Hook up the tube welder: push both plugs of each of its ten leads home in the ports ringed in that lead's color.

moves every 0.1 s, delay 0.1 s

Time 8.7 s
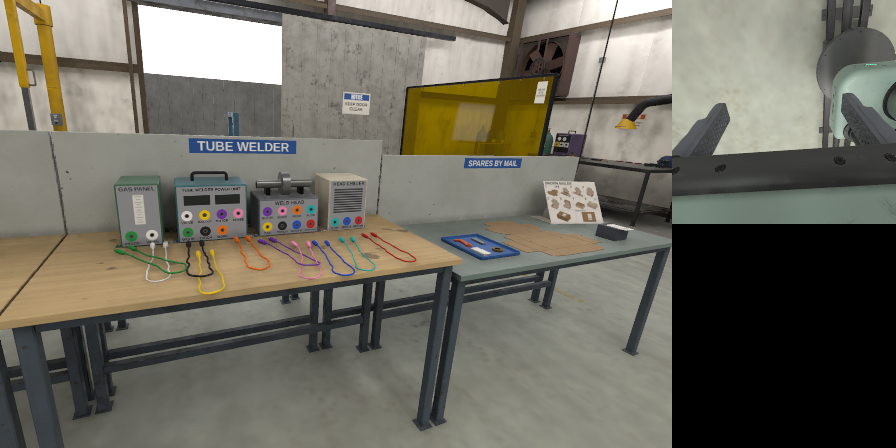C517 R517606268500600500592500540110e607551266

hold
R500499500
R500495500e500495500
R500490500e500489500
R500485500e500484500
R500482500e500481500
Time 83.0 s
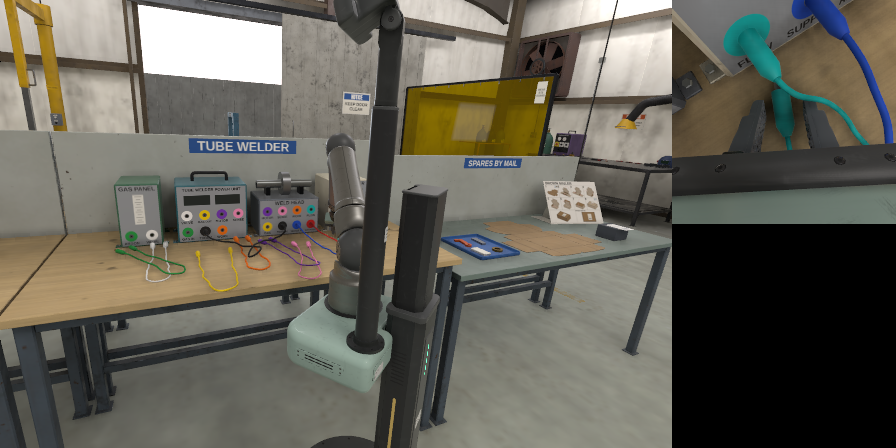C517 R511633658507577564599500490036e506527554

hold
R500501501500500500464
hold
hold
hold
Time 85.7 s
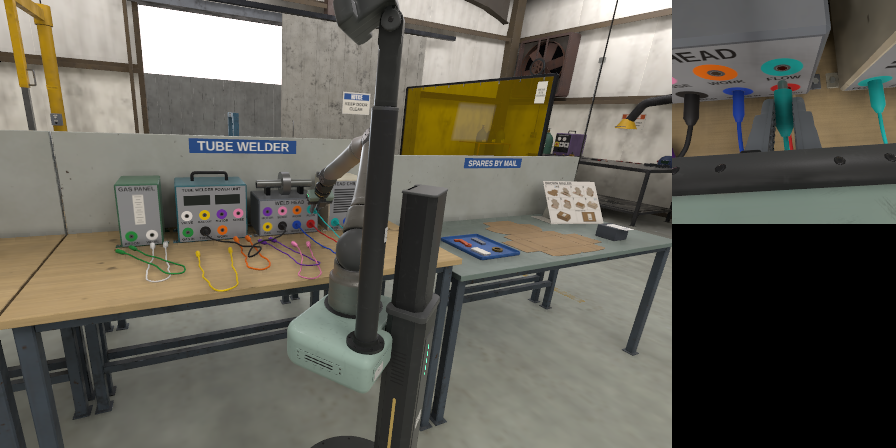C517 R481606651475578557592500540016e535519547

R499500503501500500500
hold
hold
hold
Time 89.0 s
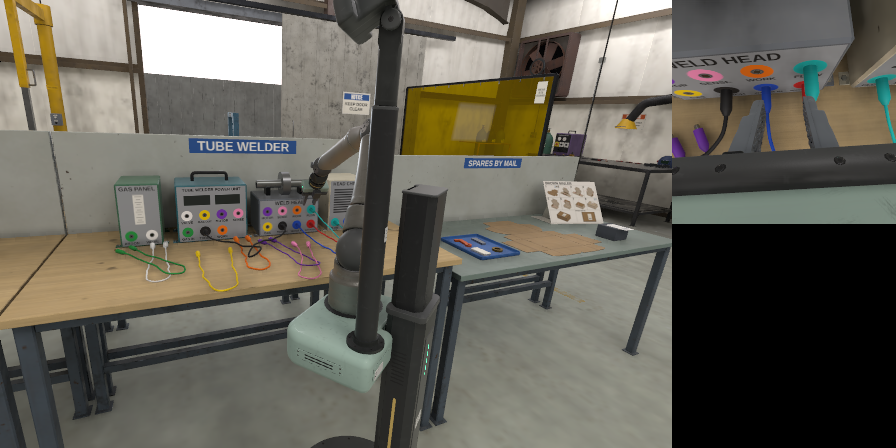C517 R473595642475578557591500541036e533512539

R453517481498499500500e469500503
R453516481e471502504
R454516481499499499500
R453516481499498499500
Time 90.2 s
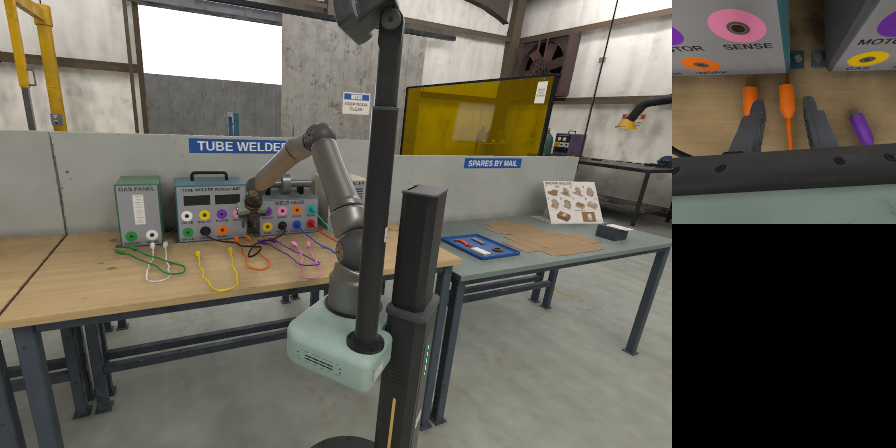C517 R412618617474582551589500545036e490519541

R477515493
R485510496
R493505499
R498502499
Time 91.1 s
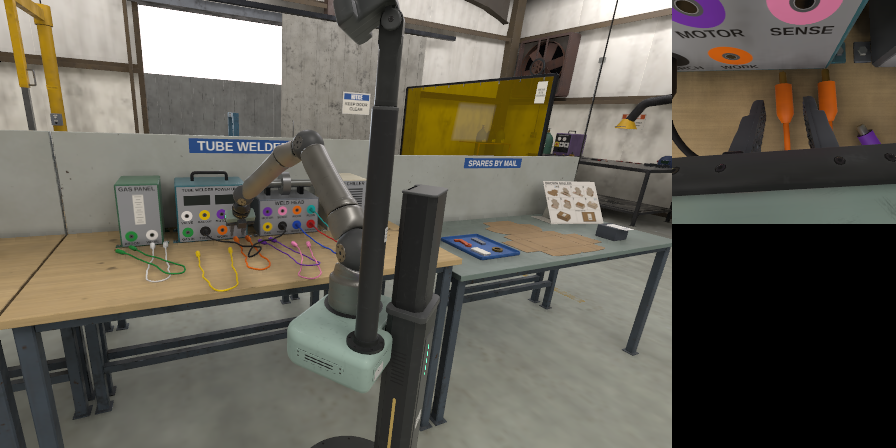C517 R403624614474582551589500546036e481525542

R497513505
R497516506
R497515504500501500500
R499512502
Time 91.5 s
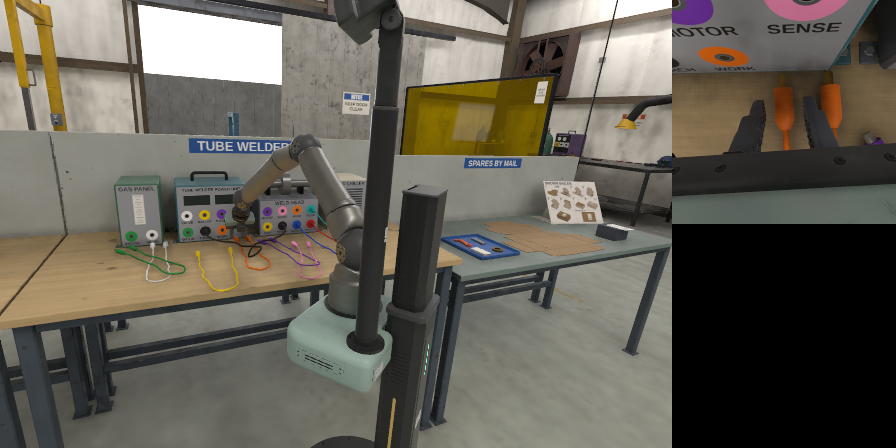C517 R402629616474582551589500546036e478528544

R499507501
R500504501
hold
hold
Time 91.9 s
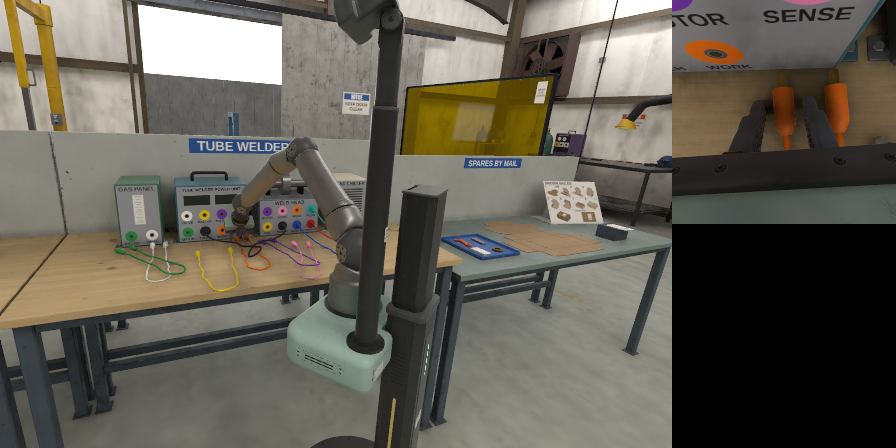C517 R402633617474582551589500545036e476530545

R500500500500500500464
hold
hold
hold
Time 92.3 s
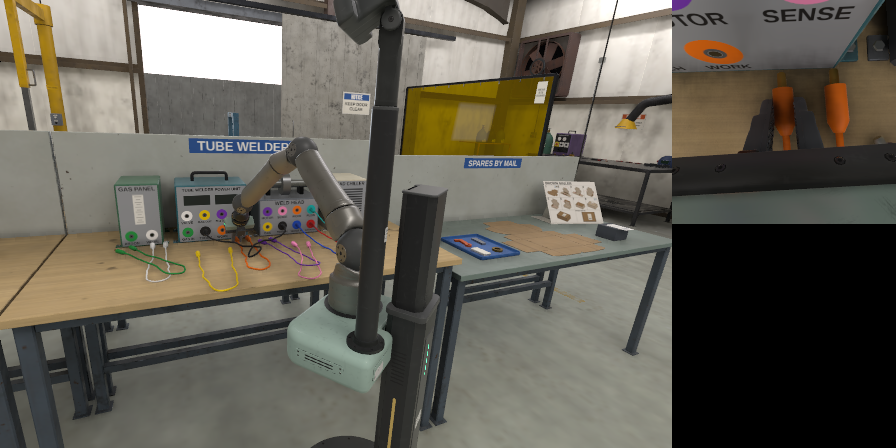C517 R402633617474582551589500545018e476530545

hold
R501496499
R501491496
R502484491
R500480486500502500500
R492481477499503499500
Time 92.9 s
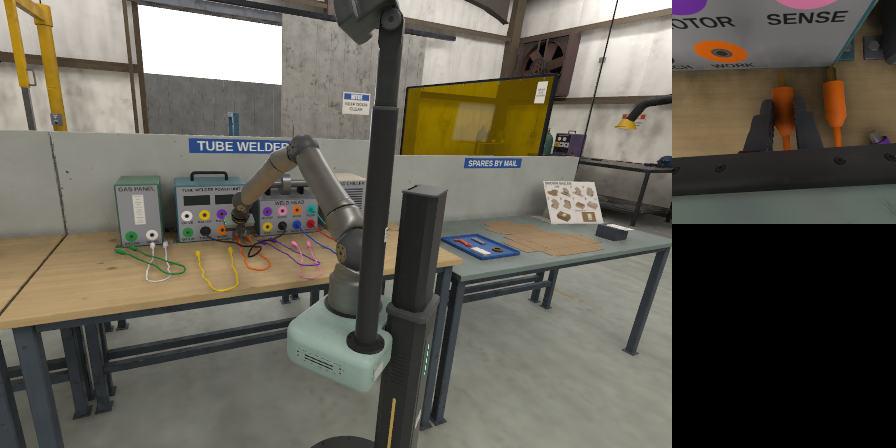C517 R402629615474582551589500545018e477527543

R482487473499503499500e494493488
R476494485499503500500
R476500502499503500500
R482502512
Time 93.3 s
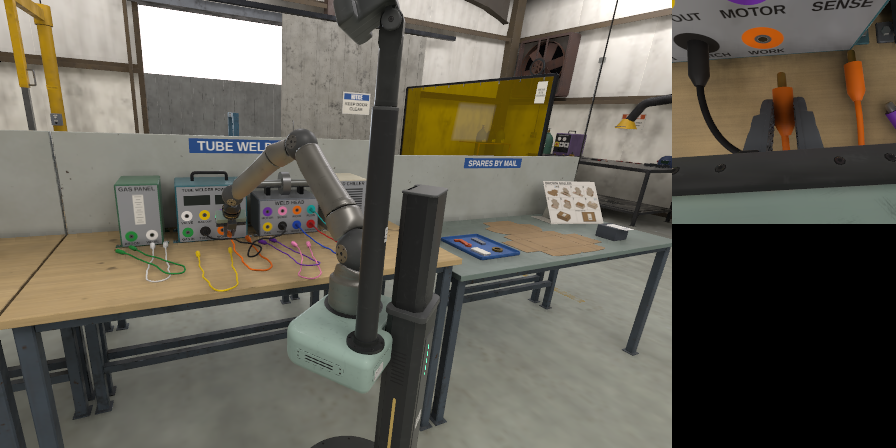C517 R395623606477583551592500540018e474527539

R490501514
R495499510
R497500506
hold
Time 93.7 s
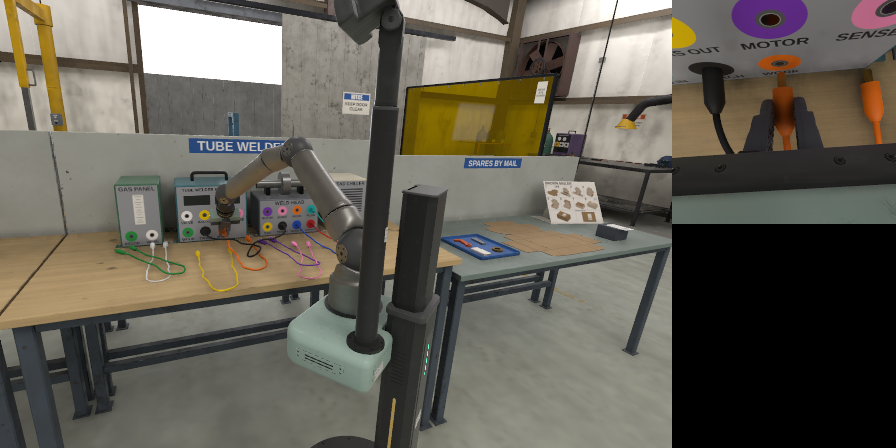C517 R390624611478583551592500539018e472531542

hold
hold
R500499502
R499500504
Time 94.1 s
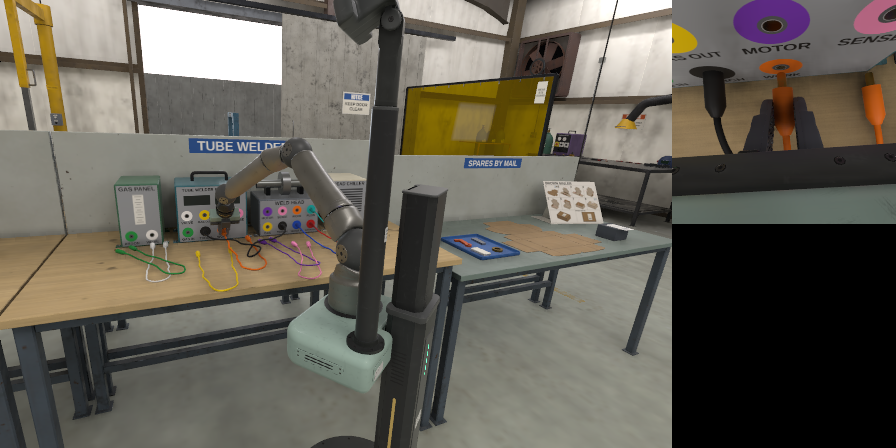C517 R390624611478583551592500540018e472531542

R498501505
R498502506
R497501508501500500500
R497500509
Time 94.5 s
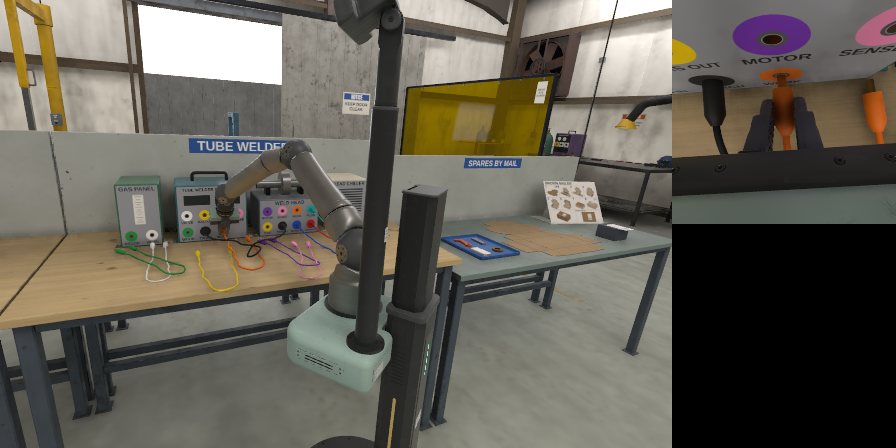C517 R389624614478583551592500540018e471533543

R498500507
R499500507501500501500
hold
hold
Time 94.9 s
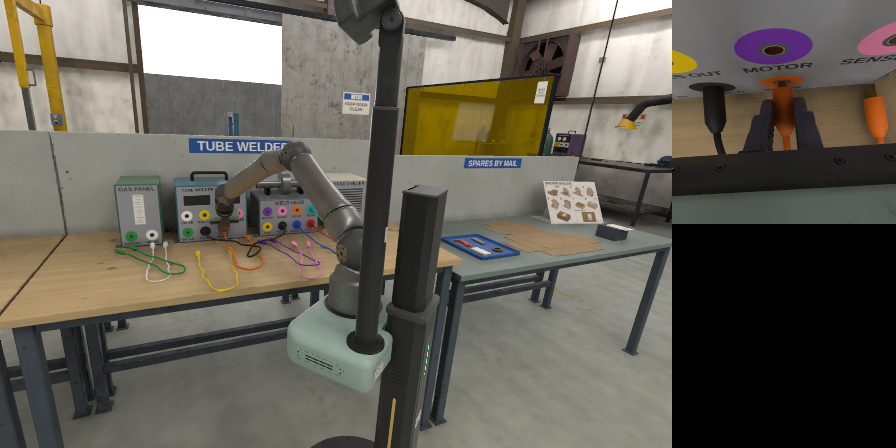C517 R389624615478583552592500540018e471534544

R499499507
R498499511
R497499514502500501500
R496500517
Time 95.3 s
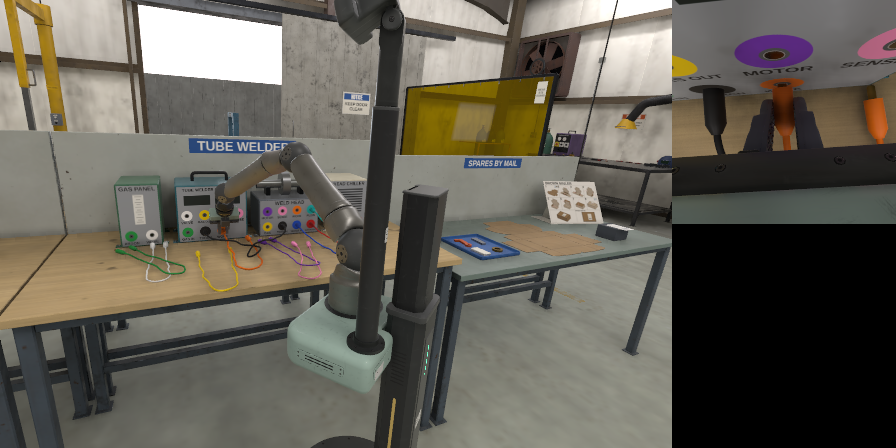C517 R388624615478583551592500540018e471535545

hold
hold
hold
hold
R499500507501500501500
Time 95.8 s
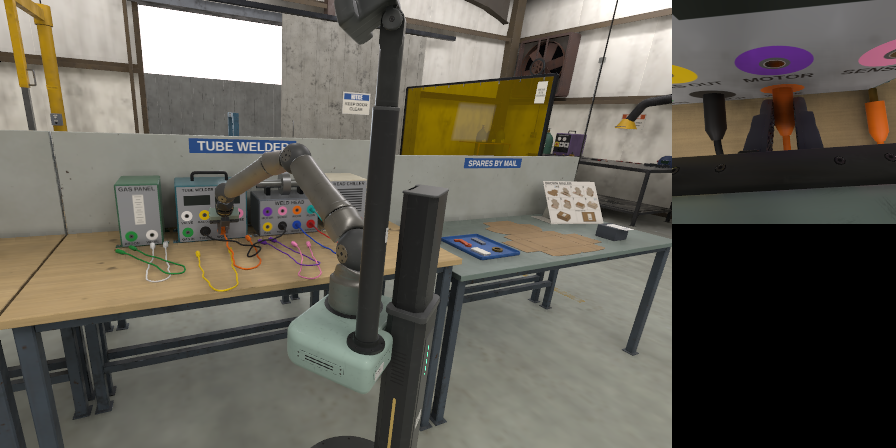C517 R388624617478583551592500540018e471536545

R500500501500500500515
R500500500
hold
hold
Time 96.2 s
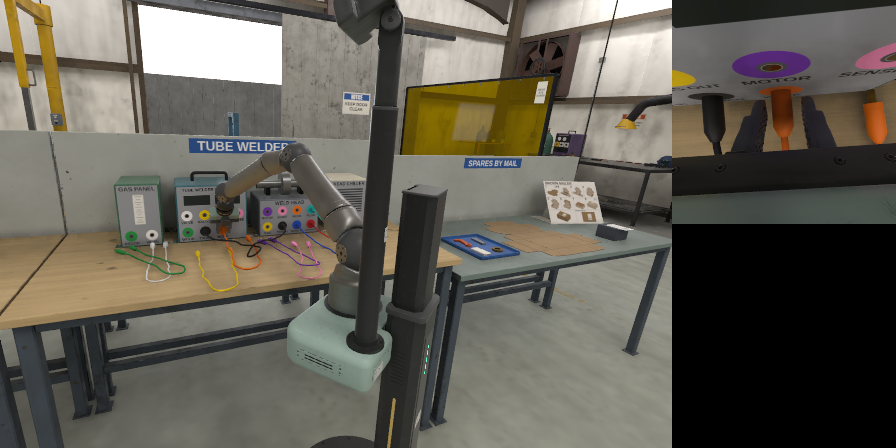C517 R388624617478583551592500540033e471535545

R500499499
R502495496
R504491491
R509484484500497500500
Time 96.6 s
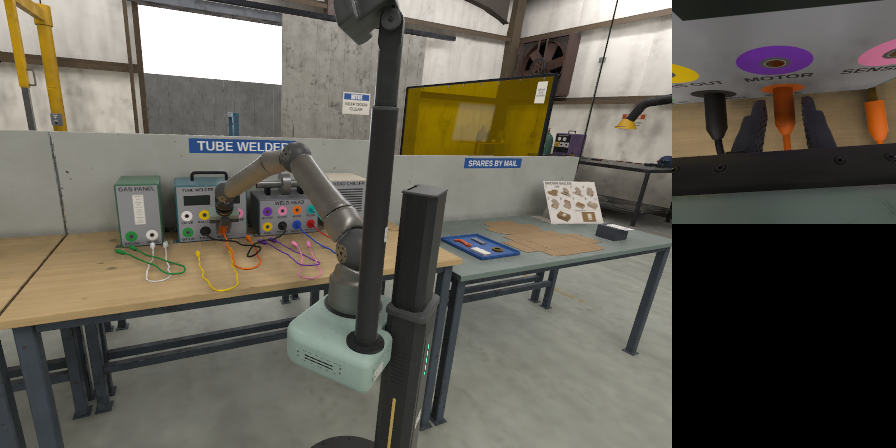C517 R388623615478583551592500540033e472533544

R515478479500494500500
R528479483500489500500e535469492
R540486489500485500500e546471497
R548493497500484501500e550477501
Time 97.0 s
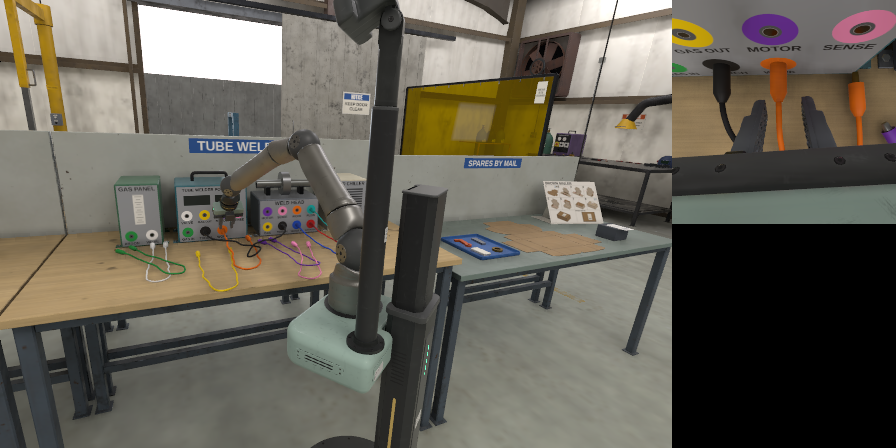C517 R395615608473583549587500548033e480523540

R549498501500483501500e551485506
R550505504500483500500e553494512
R548510506500484500500e554502517
R541515506500486500500e548509519
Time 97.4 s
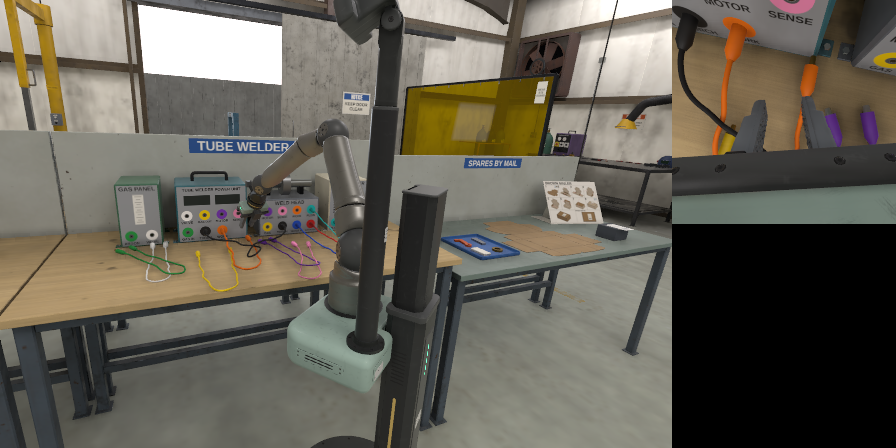C517 R417614608461582541573500569033e503516542

R533518506500489501500e539513517
R522515505500494501500e525511512
R514510503e512506506
R506506501
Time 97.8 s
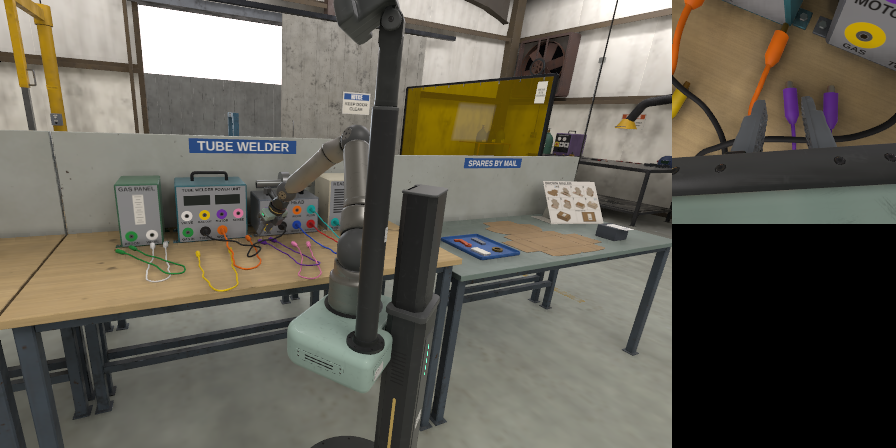C517 R432621611454582535560500580033e520520550

hold
hold
R500500500
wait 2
R498504501
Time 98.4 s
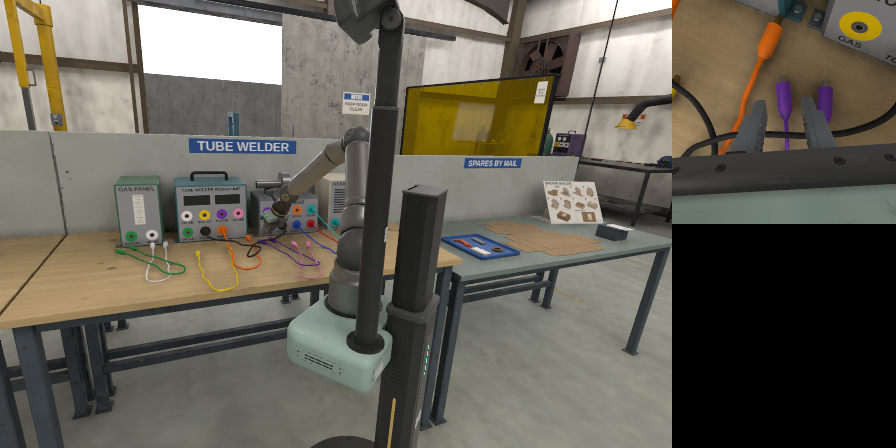C517 R433622612454582535561500580033e520520550

R496509503
R493516505
R492520506
R494519505
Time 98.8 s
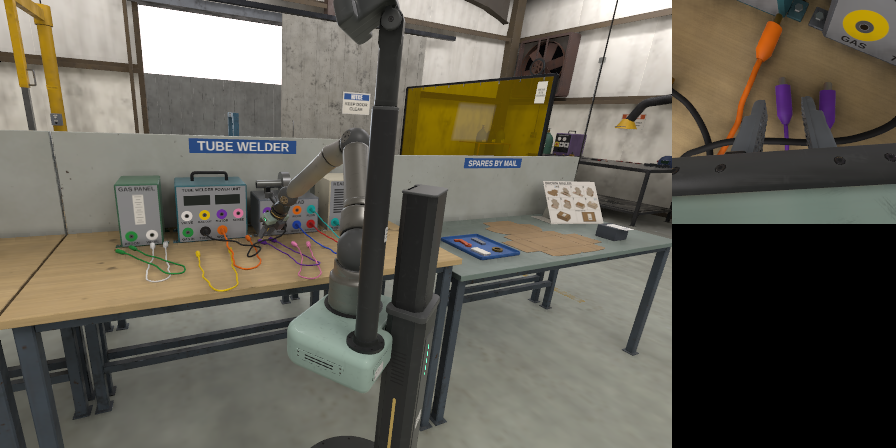C517 R432626613454582535561500580033e517522552

R497515503
R499509500
R499504500
hold
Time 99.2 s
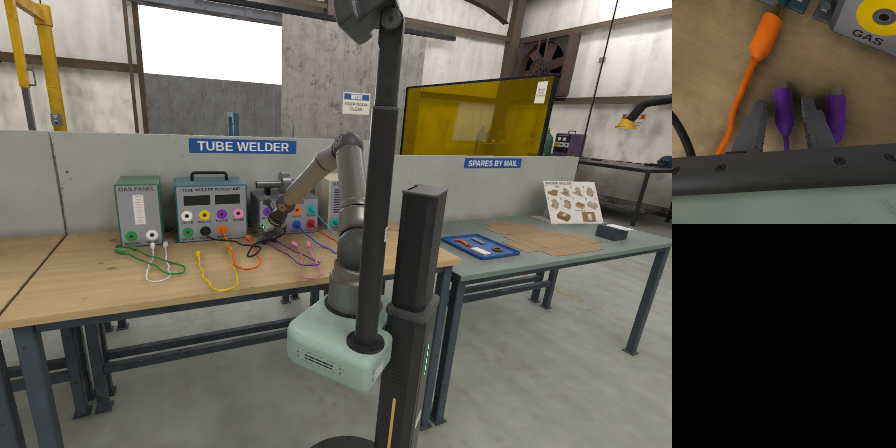C517 R430633614454582534561500580033e512525554

hold
R500500500500500499467
hold
hold
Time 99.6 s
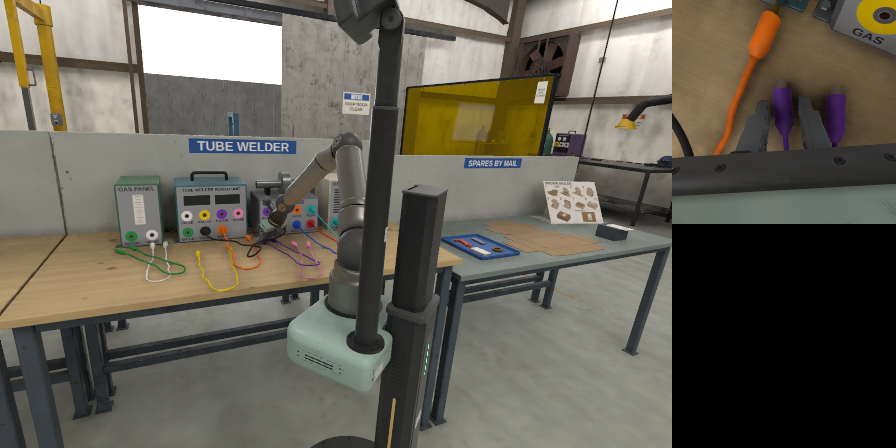C517 R430633614455582535561500579016e512525554

hold
R500499500
R501494499
R501486498
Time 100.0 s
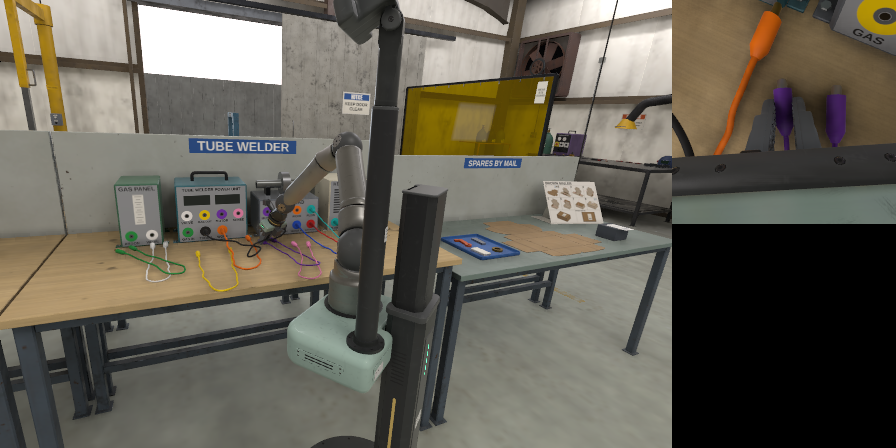C517 R430633614455582535561500580016e512525554

R499474497500503500500
R494465496500507500500
R484459494500512500500e484477474
R474459493500516500500e471478471
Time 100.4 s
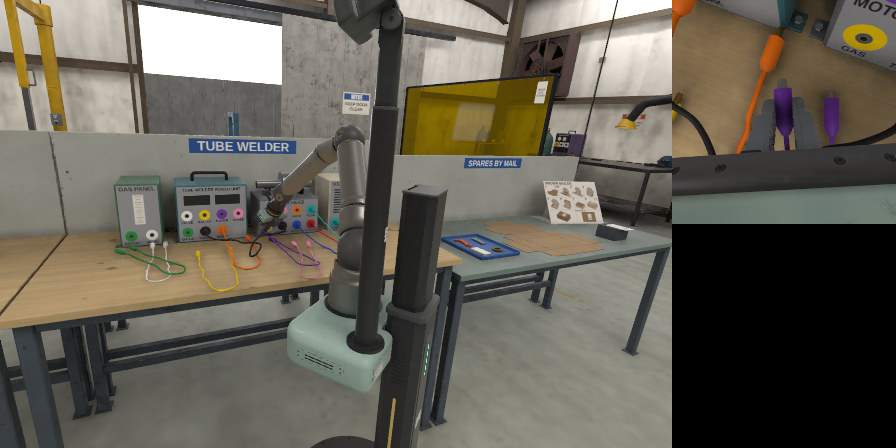C517 R428620613457582538566500575015e513519549

R465465491500518500500e461484472
R458472490500519500500e456492477
R453481491500519499500e454502485
R451488493500518499500e455511493
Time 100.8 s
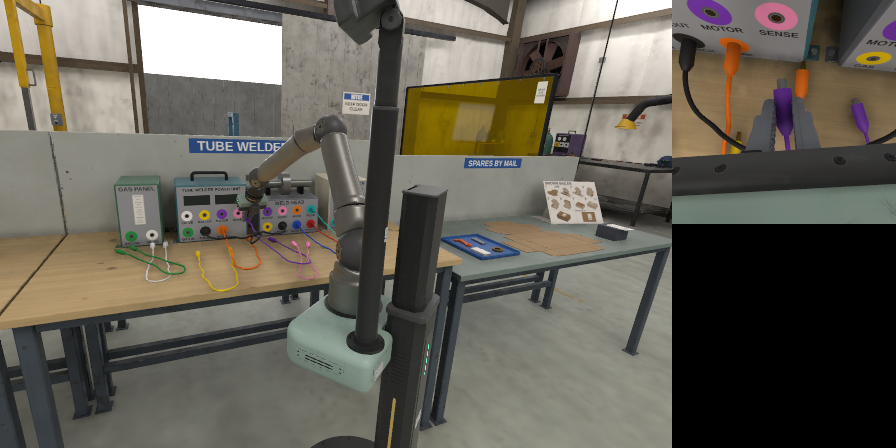C517 R409605608471582549586500551015e493513536

R453497499500512500500
R458504505501506500500
R471506512
R484503515500501501500
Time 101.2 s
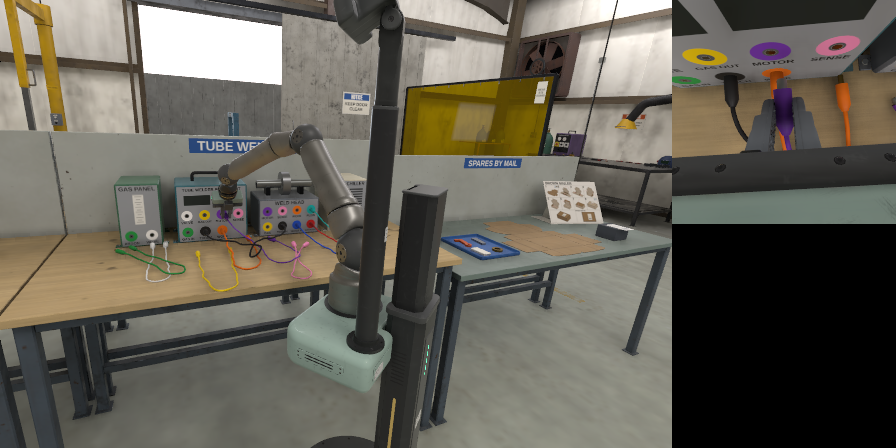C517 R392605609478582552592499540016e480520537

R494501512
R497500507
hold
hold
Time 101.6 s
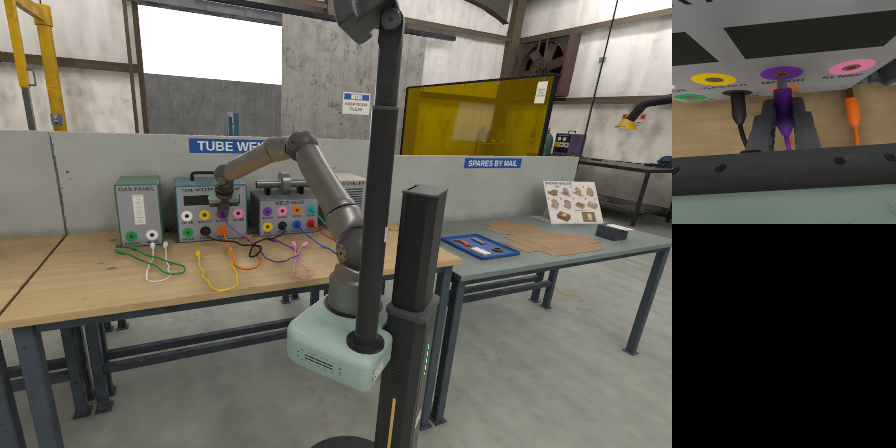C517 R389606613478582552592500539016e476525540

hold
R500500500
hold
R500500499498500499500
R500500499495500497500
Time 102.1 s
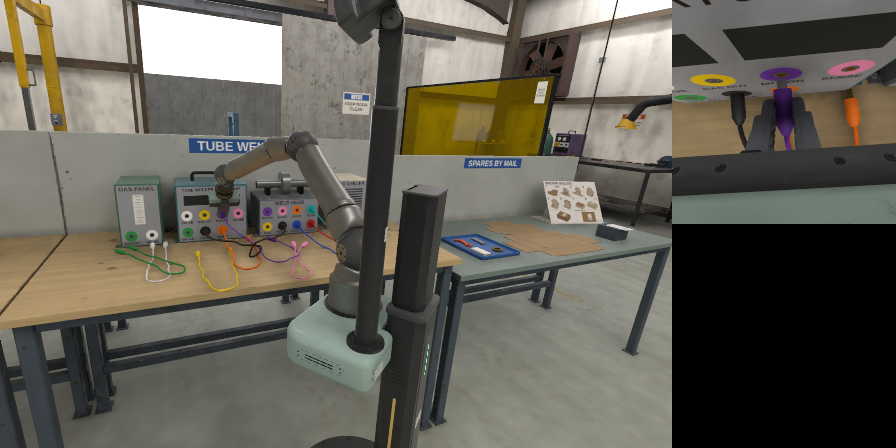C517 R390606613477582552592500539016e476525540

R500500500494501497500
R499500500494501498500
R500500500496500499500
hold
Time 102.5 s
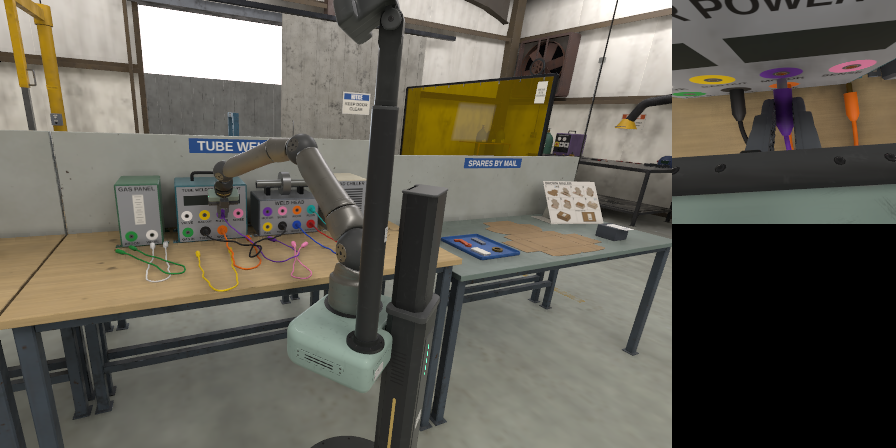C517 R389606613481587545592500539016e476529543

hold
R500501500
hold
hold
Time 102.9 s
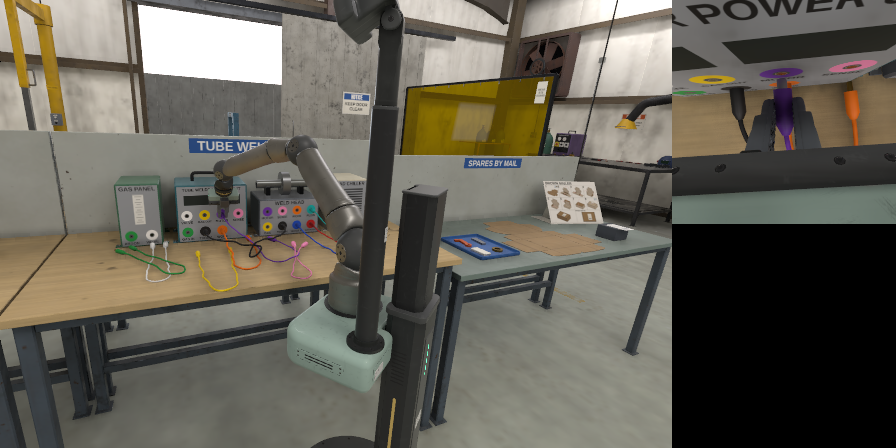C517 R390606613481588544592500539016e476529543

R499500502
R499501504
R498503505
R498502506
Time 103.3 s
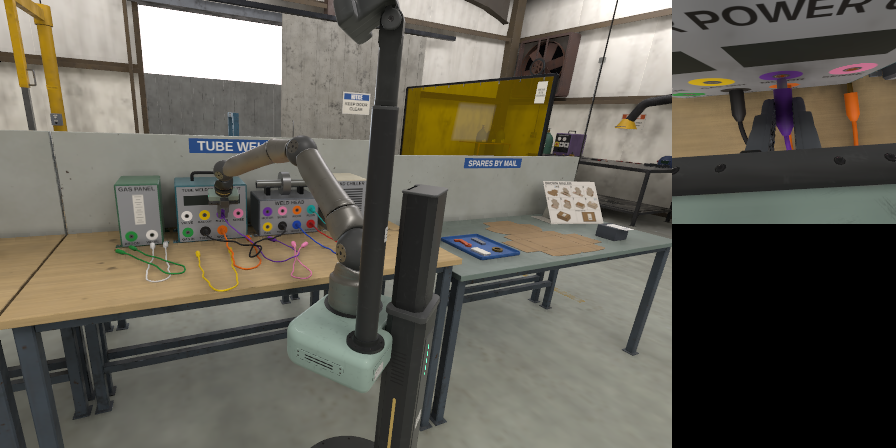C517 R389606614481588544592500539016e476530544

R497501508
R497500510501500500500
R498500508
hold
